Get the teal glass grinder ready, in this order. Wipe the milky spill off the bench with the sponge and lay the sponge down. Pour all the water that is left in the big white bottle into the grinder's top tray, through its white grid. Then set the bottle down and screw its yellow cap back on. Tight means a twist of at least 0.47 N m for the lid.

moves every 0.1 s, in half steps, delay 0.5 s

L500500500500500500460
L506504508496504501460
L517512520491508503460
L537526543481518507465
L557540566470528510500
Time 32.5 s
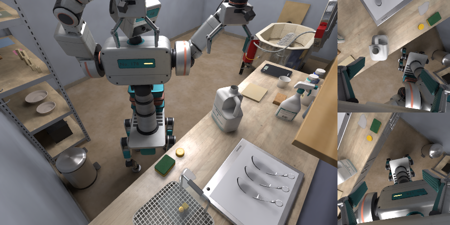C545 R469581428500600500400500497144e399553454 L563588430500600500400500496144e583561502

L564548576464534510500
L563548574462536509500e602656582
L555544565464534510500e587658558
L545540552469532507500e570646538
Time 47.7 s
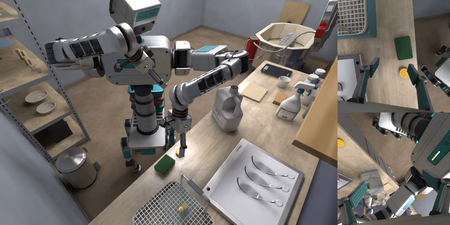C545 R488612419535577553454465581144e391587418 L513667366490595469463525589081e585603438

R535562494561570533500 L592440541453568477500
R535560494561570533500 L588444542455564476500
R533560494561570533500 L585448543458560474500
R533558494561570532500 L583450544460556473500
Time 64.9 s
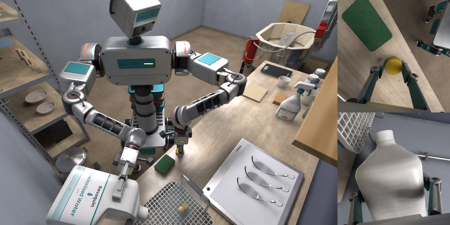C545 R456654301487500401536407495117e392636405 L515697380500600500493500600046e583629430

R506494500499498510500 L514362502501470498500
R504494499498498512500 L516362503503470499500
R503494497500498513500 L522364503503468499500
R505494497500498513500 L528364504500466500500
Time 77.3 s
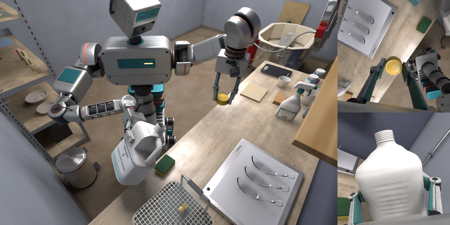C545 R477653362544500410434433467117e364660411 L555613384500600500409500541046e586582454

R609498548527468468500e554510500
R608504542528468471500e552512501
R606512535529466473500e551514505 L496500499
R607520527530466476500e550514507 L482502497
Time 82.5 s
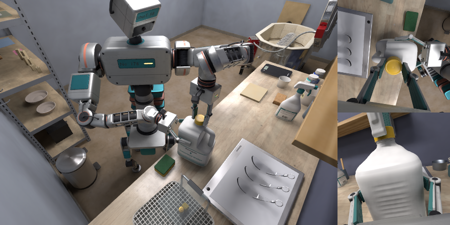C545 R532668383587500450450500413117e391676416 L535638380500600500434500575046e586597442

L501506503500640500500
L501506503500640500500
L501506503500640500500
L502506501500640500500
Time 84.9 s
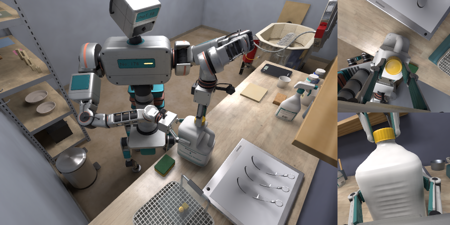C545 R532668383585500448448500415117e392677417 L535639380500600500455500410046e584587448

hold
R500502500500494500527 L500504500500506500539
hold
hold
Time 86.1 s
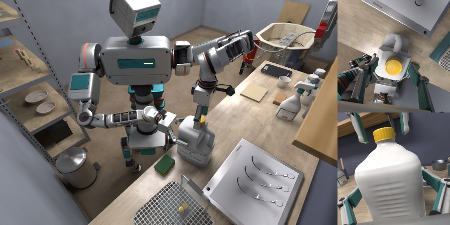C545 R532669383587500450450500413144e391677416 L535639380500600500453500412086e584587448

R479500512 L499420516
R457500524 L496406539
R429500541e432514504 L493410569
R407500551e412516506 L491428589
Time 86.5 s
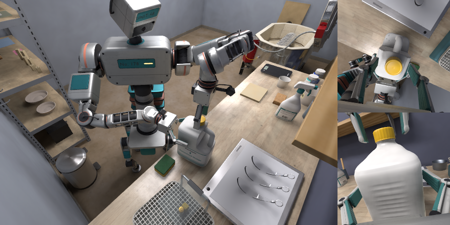C545 R532669383587500450450500413144e391677416 L535639380500600500453500412086e584587448

R396500560e400518511 L492450587
R399500557e403518516 L493468569
R414500549e419514517 L496484541
R437500535e441510515
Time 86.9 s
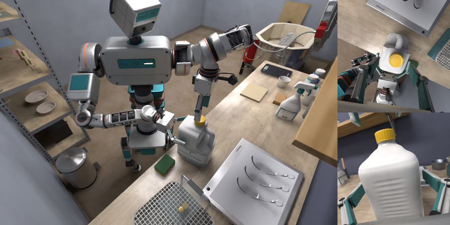C545 R526668386587500450450500413144e386678417 L535625385500600500452499412086e582580452

R464500520e465506510
Re484504505
R495500503
hold
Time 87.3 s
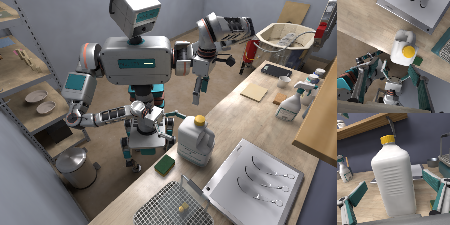C545 R512668394587500450450500413144e374680418 L534619397500600499452499412086e585578459

hold
hold
hold
hold
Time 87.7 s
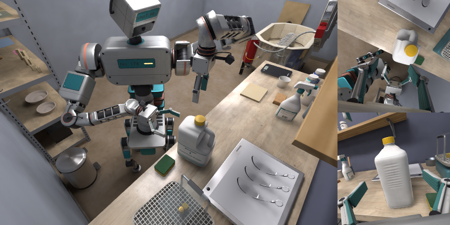C545 R506668397587500450450500413144e367681420 L534618398500600500453500412086e586577460

hold
hold
hold
hold
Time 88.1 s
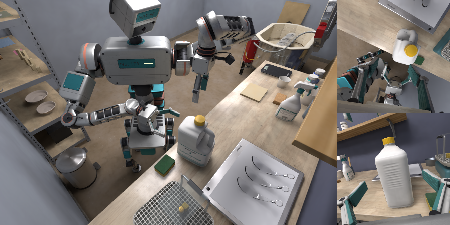C545 R506668398587500450450500413144e366681420 L534618398500600500453500412086e586577460

hold
hold
hold
hold
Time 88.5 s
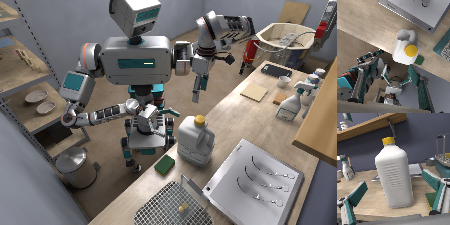C545 R506668398587500450450500413144e366681420 L534618398500600500452500412086e586577460

hold
hold
hold
hold
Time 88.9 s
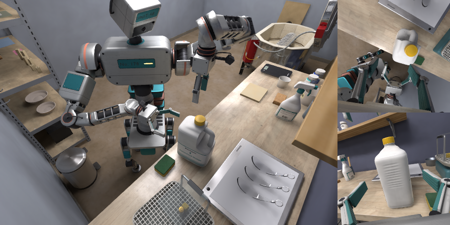C545 R506668398587500450450500413144e366681420 L534618398500600500452500412086e586577460

hold
hold
hold
hold
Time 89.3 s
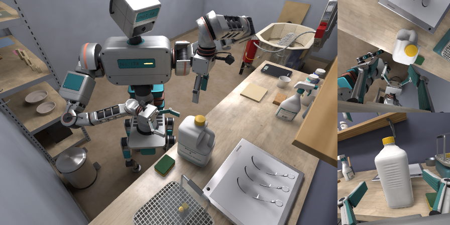C545 R506668398587500450450500413144e366681420 L534618398500600500452500412086e586577460

done
